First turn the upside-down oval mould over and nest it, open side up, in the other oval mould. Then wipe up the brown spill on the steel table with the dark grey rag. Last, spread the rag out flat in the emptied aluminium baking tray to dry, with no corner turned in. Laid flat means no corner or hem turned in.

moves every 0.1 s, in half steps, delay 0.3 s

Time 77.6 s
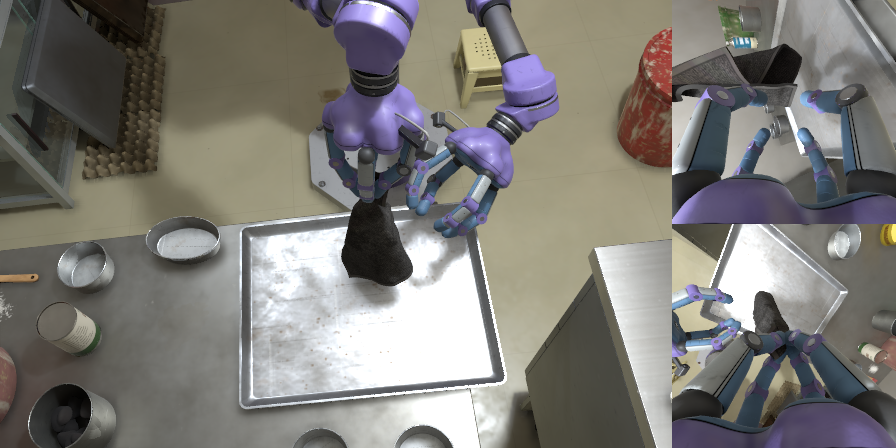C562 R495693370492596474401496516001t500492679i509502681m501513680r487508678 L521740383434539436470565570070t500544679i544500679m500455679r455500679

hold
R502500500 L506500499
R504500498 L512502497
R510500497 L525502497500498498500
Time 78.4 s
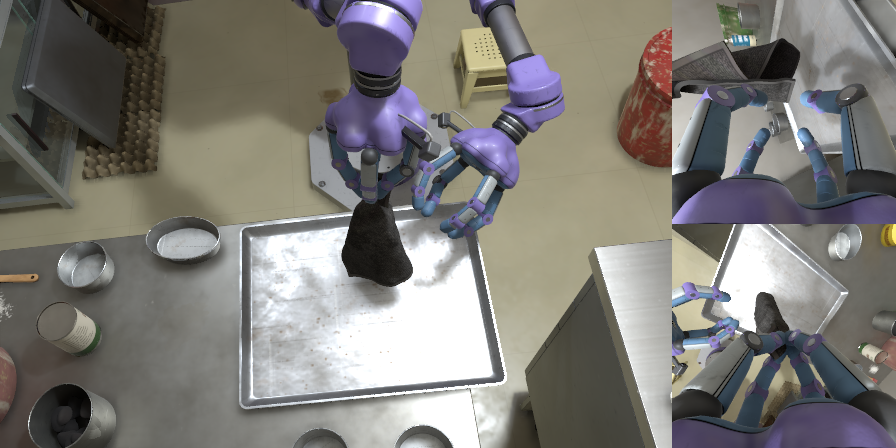C562 R497694370492596474401496516001t500492679i509502681m501513680r487508678 L525741383435540435470565570070t500544679i544500679m500455679r455500679

R554498488 L561506495502494498500
R562500487 L561508497502494498500
R566500487 L557508496502494498500
R562498487 L551506496502496498500
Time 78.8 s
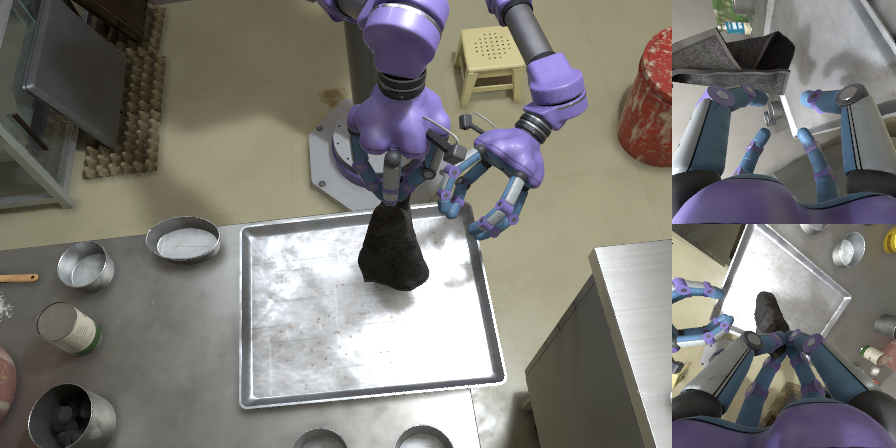C562 R505694368492596474401496516001t500492679i509502681m501513680r487508678 L537742381438541433468564570070t500544679i544500679m500455679r455500679

R558498486 L543504495500496498500
R549498489 L528502497500496498500
R541500493 L516502500
R531500493 L508500499
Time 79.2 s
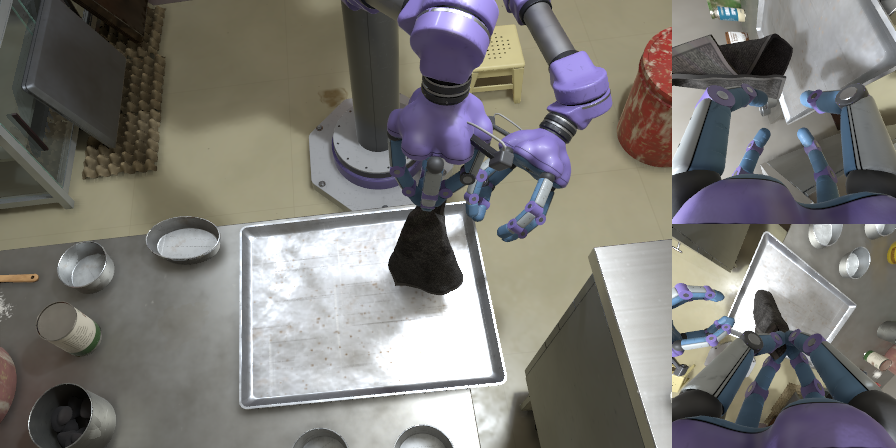C562 R518693365492596474401496516001t500492679i509502681m501513680r487508678 L549743380441543432466563570070t500544679i544500679m500455679r455500679

R523500495
R513498495
R506498499
hold
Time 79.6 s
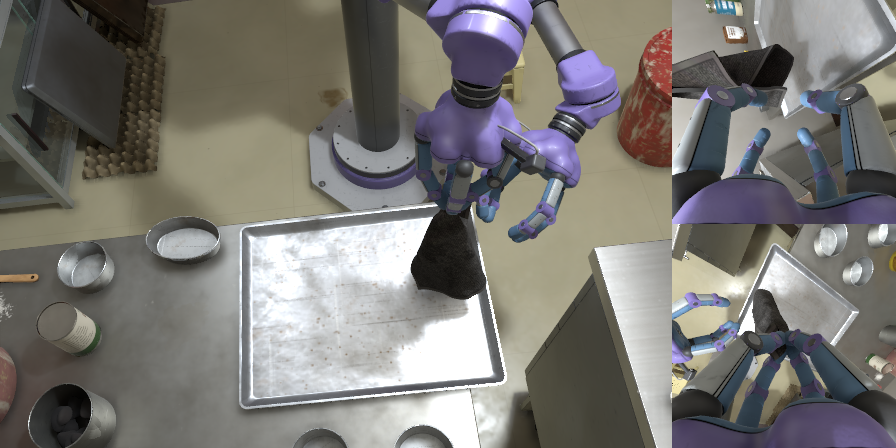C562 R526694364492596474401496516001t500492679i509502681m501513680r487508678 L552744380442544431466564569070t500544679i544500679m500455679r455500679

hold
hold
hold
hold
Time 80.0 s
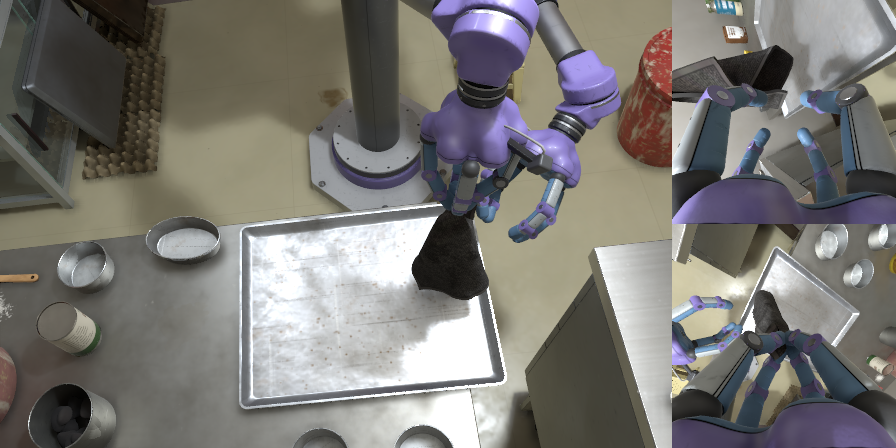C562 R528693364492596474401496516001t500492679i509502681m501513680r487508678 L552744380442544431466564569070t500544679i544500679m500455679r455500679

hold
hold
L496504498500498502500
L493508495502496502500
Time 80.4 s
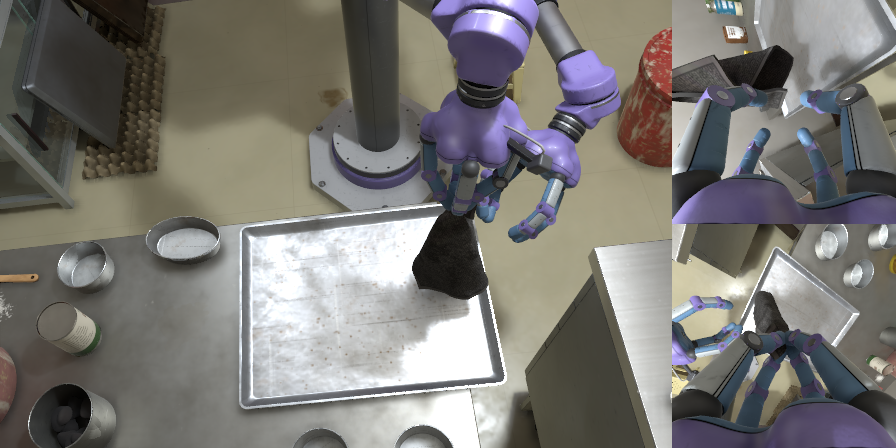C562 R528693363492596474401496516001t500492679i509502681m501513680r487508678 L552744380442544431466564569070t500544679i544500679m500455679r455500679

L485516492501494506500
L477522487503492508500
L472530483503488512500
L468532478502486514500
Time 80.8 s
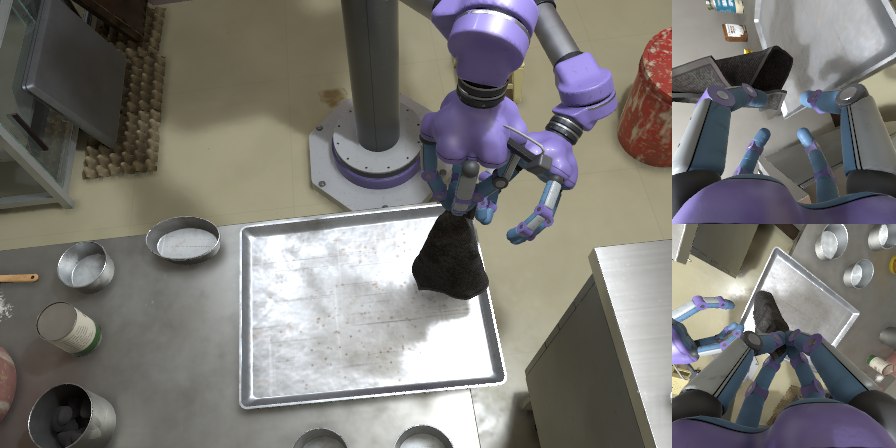C562 R528693363492596474401496516001t500492679i509502681m501513680r487508678 L551745379443543430463563569070t500544679i544500679m500455679r455500679

L468536478503486512500
L468532478503486510500
L468524478501488508500
L474518477500490504500
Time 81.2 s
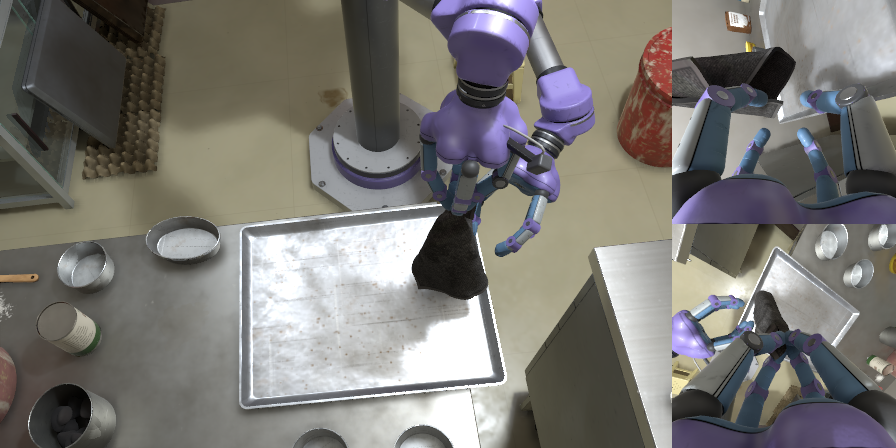C562 R528693364492596474401496516001t500492679i509502681m501513680r487508678 L545751375445539426452557566070t500544679i544500679m500455679r455500679

L482512478500490500500
L488508479500488496500
R500500500 L497504477498486496500
L502502478498486498500
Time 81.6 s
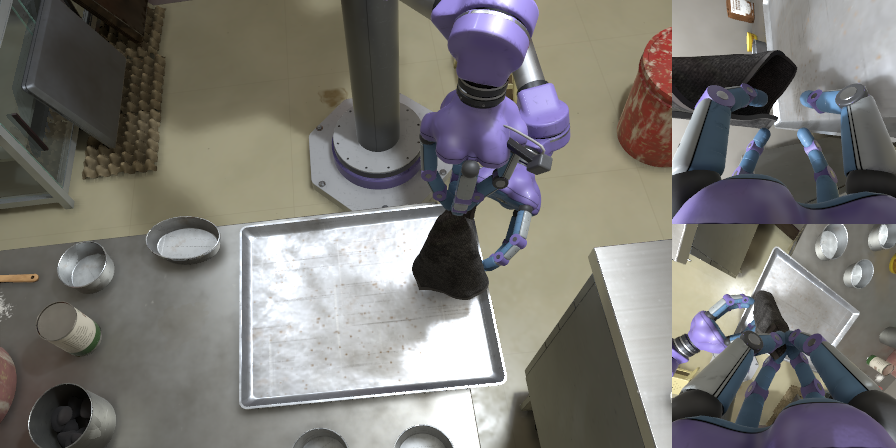C562 R528693363492596474401496516001t500492679i509502681m501513680r487508678 L539756370449537422444554562070t500544679i544500679m500455679r455500679

L508500481498486498500
L508498483498488496500
L505498489498490498500
L505500493500492498500
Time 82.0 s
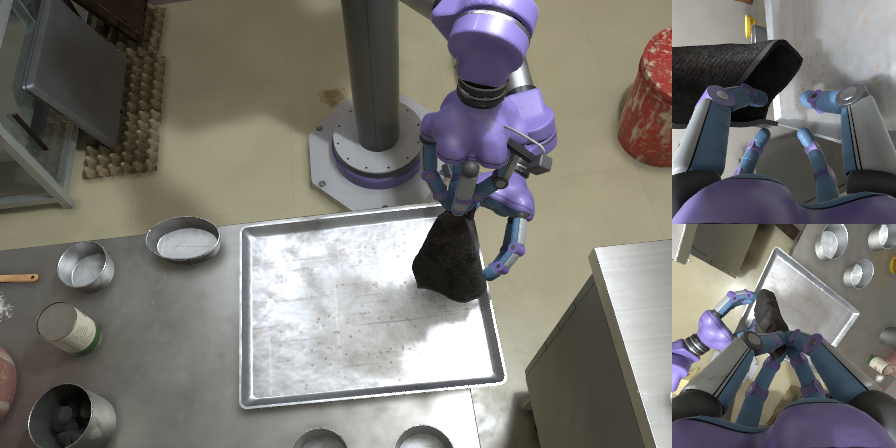C562 R528693363492596474401496516001t500492679i509502681m501513680r487508678 L539757366457537418440556557070t500544679i544500679m500455679r455500679

hold
hold
hold
hold
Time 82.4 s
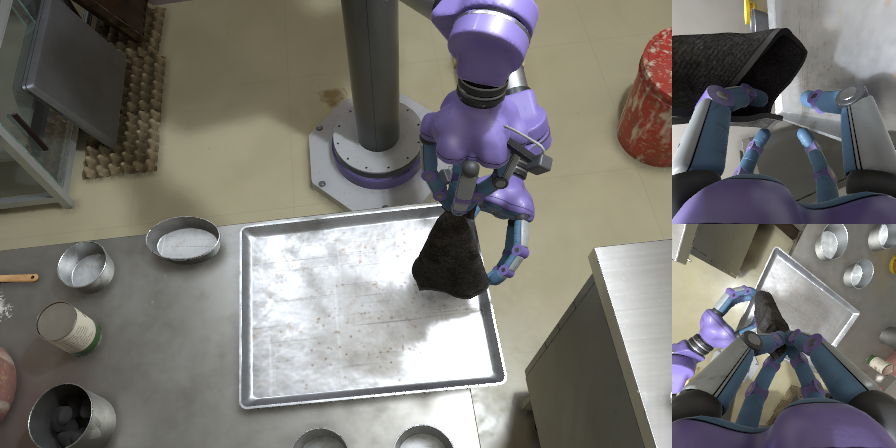C562 R528693363492596474401496516001t500492679i509502681m501513680r487508678 L540757363463537415437557552070t500544679i544500679m500455679r455500679

hold
hold
hold
hold
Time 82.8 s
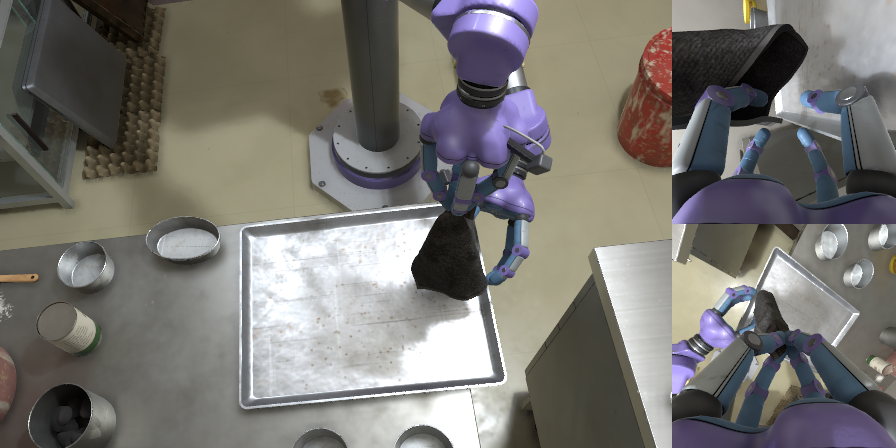C562 R528693363492596474401496516001t500492679i509502681m501513680r487508678 L540757363464538415437558552070t500544679i544500679m500455679r455500679

L500498500t500496500i496500500m500505500r506500499
hold
L498496500t500496500i496500500m500505500r505500500
L498496500t500496500i496500500m500505500r504500500
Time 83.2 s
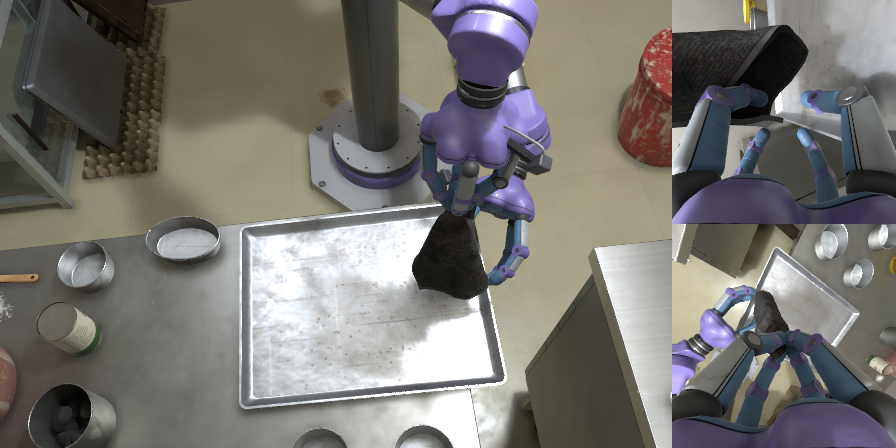C562 R528693363492596474401496516001t500492679i509502681m501513680r487508678 L540757363464538415437558552070t500544679i544500679m500455679r455500679

L498496500t500496500i496500500m500505500r504500500
L500496502500502500500t500496500i496500500m500505500r505500500
L498496502t500496500i496500500m500505500r504500500
L500496500t500496500i496500500m500505500r505500500
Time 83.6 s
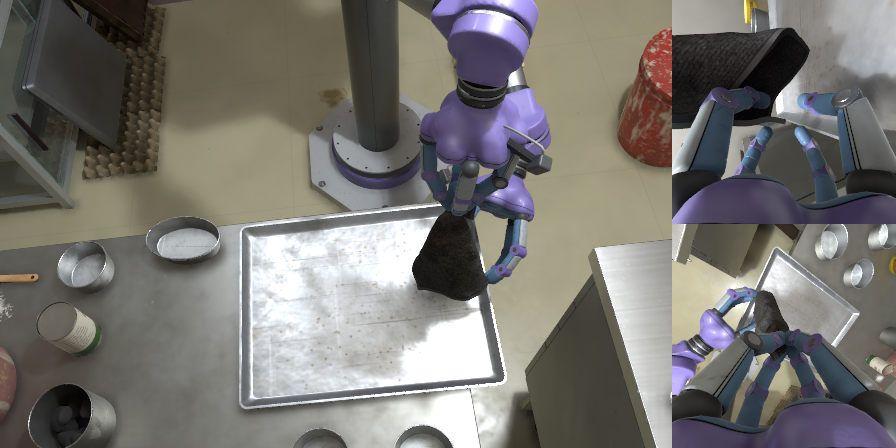C562 R528693363492596474401496516001t500492679i509502681m501513680r487508678 L540756363464538415437558552057t500538678i539500679m500462679r462500679

L498494500t500496500i496500500m500505500r505500500
Lt500496500i495500500m500505500r505500500
L498496500t500496500i495500500m500505500r505500500
L498496500t500496500i495500500m500505500r505500500
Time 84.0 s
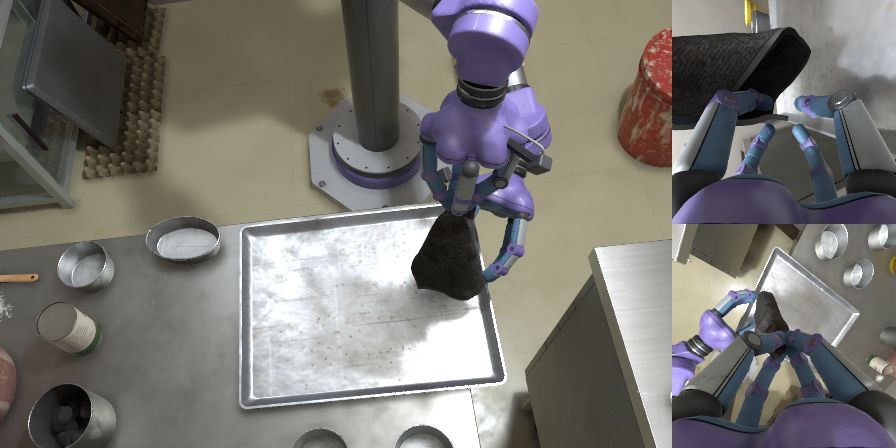C562 R528693363492596474401496516001t500492679i509502681m501513680r487508678 L540755363463538415437558553046t500533678i534500679m500468679r468500679

L498496500t500496500i495500500m500505500r505500500
L498496502t500496500i495500500m500505500r505500500
L498496502t500496500i495500500m500505500r505500500
L498496500t500496500i495500500m500506500r505500500
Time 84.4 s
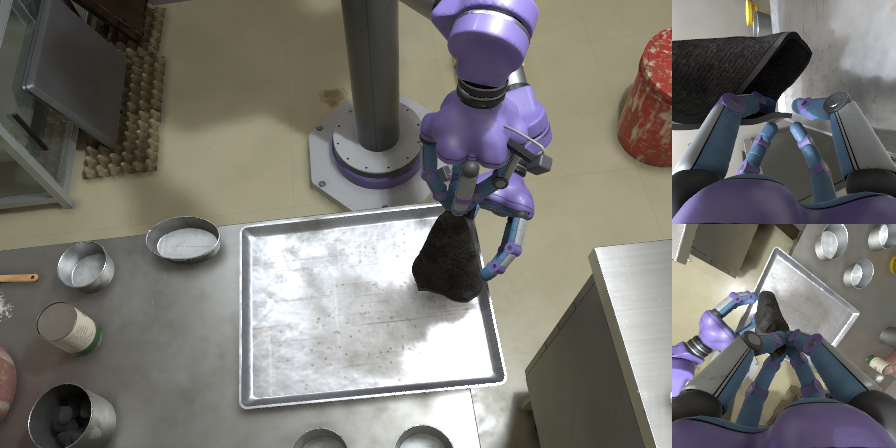C562 R528693363492596474401496516001t500492679i509502681m501513680r487508678 L539754363463538415437558553035t500528678i529500679m500473679r473500679

L500496500t500496501i495500500m500506500r505500500
L500494500t500496501i495500500m500506500r506500500
L498496502t500495500i495500500m500506500r506500500
L498496502500502502500t500494500i494500500m500506500r506500500
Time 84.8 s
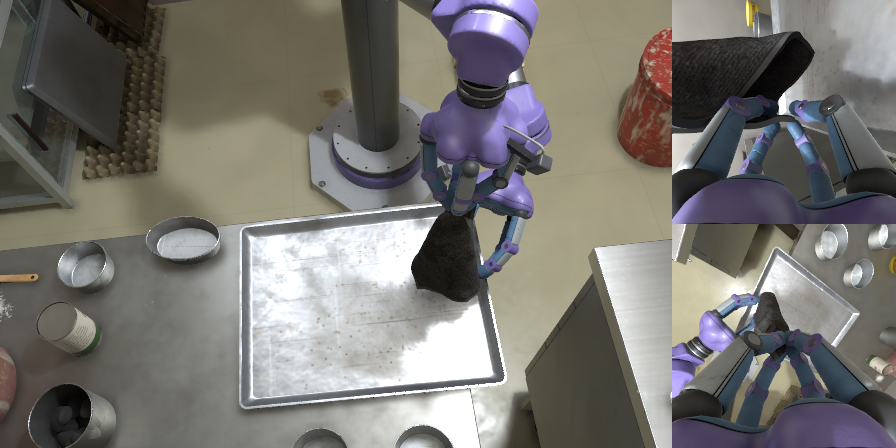C562 R528693363492596474401496516001t500492679i509502681m501513680r487508678 L539753363463538415437558553024t500523679i523500679m500479679r479500679

L498498502t500494499i494500499m500507499r506500499
L500496500t500494499i494500499m500507499r506500499
L498496500t500495500i493500500m500507499r506500500
L498496500t500495500i493499499m501509500r506500499
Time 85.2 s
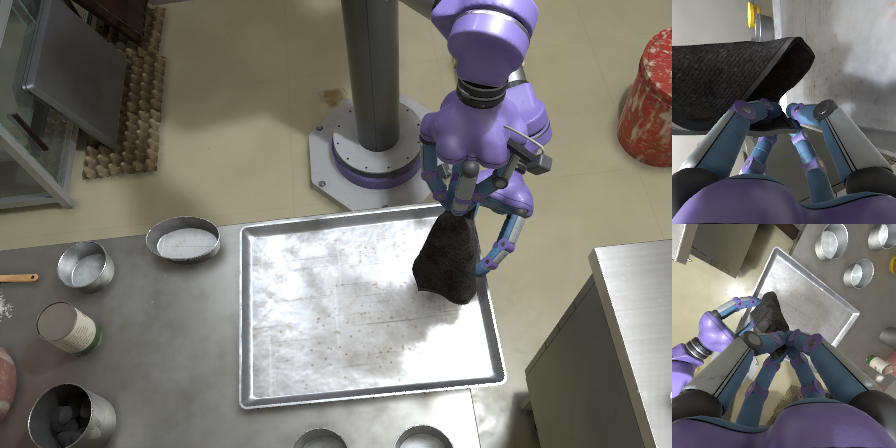C562 R528693363492596474401496516001t500492679i509502681m501513680r487508678 L539752363462537415437557553011t500516679i517500680m500486680r486500680

Lt500494499i491498498m501510499r509500500
L500498500t500493499i495498497m501510498r510500499
Lt500493499m501506497r510500498
Lt500492500
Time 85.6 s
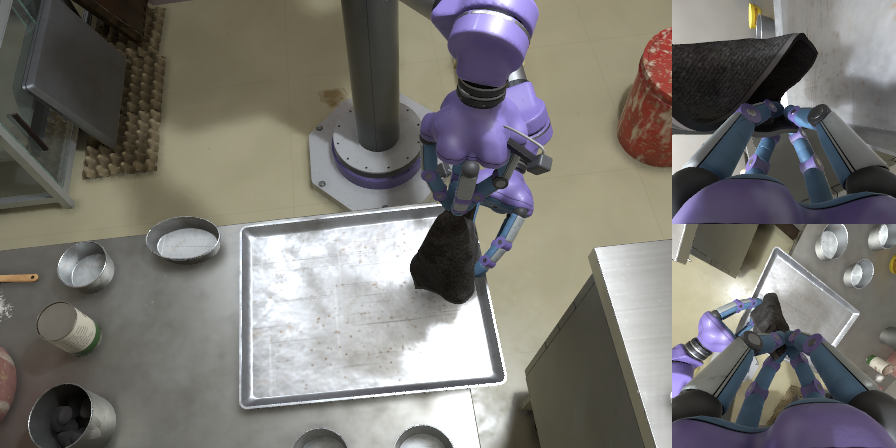C562 R528693363492596474401496516001t500492679i509502681m501513680r487508678 L539751363462537415437557553004t500512680i516502682m499488682r488500681

Lt500489497i487498494m501515494r514500494
Lt500483489i473499486m501530485r529501485
Lt500475481i462499475m501544473r542502473
Lt500472479i460498471m501548468r546501469
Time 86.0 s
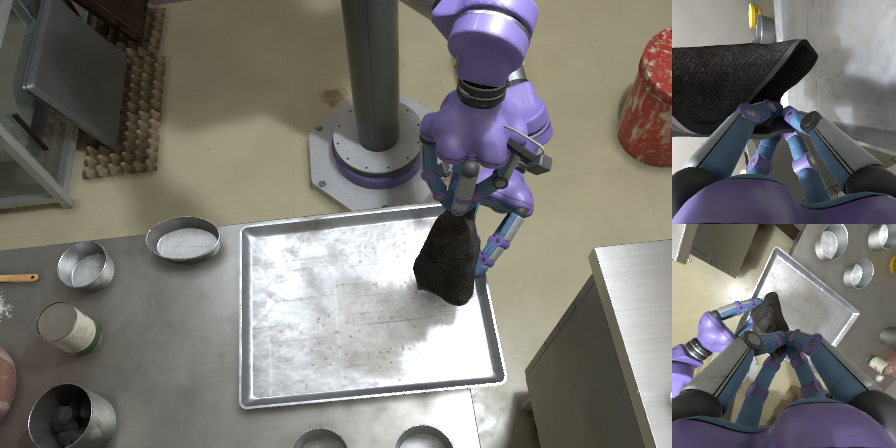C562 R528693363492596474401496516001t500492679i509502681m501513680r487508678 L539751363462537415437557553001t500509682i516501681m499488684r490499684

hold
Li461497472
hold
hold
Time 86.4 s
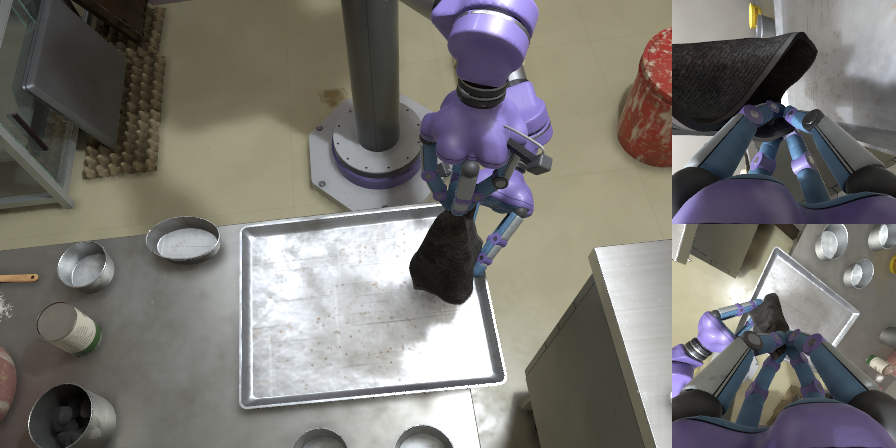C562 R528693363492596474401496516001t500492679i509502681m501513680r487508678 L539751363462537415437557553000t500510681i513503681m499490684r491500683

hold
hold
hold
hold
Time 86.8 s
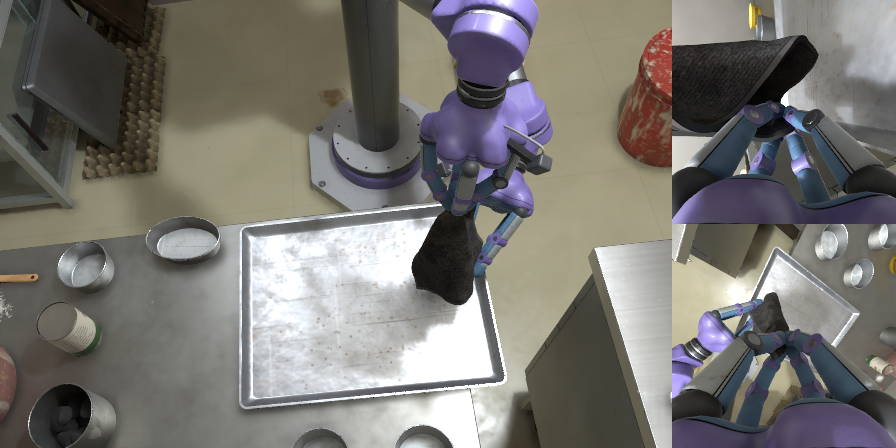C562 R528693363492596474401496516001t500492679i509502681m501513680r487508678 L539751363462537415437557553000t500510681i513503681m499490684r491500683

hold
hold
hold
hold
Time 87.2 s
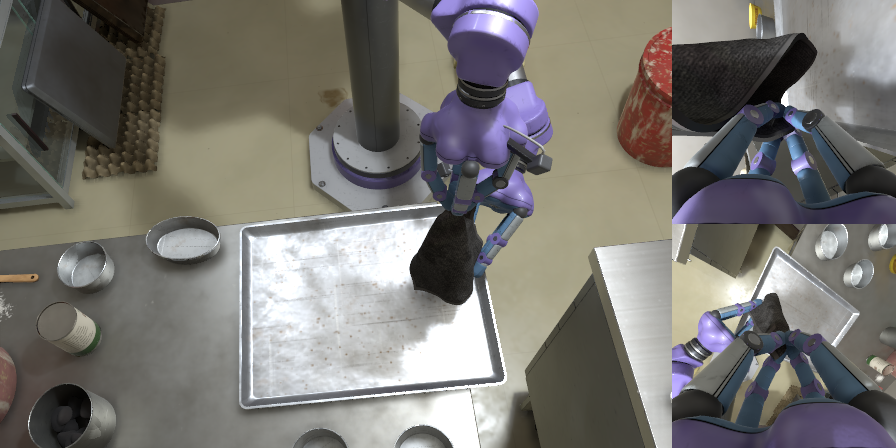C562 R528693363492596474401496516001t500492679i509502681m501513680r487508678 L539751363462537415437557553000t500510681i513503681m499490684r491500683

hold
hold
hold
hold
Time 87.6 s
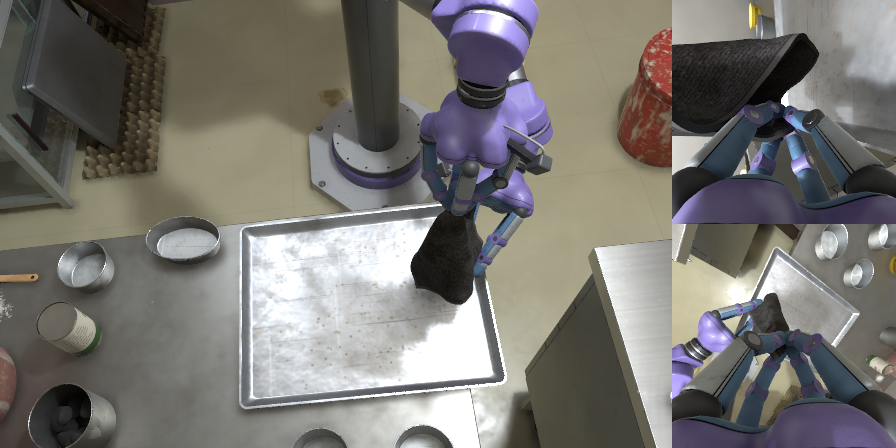C562 R528693363492596474401496516001t500492679i509502681m501513680r487508678 L539751363462537415437557553000t500510681i513503681m499490684r491500683

hold
hold
hold
hold
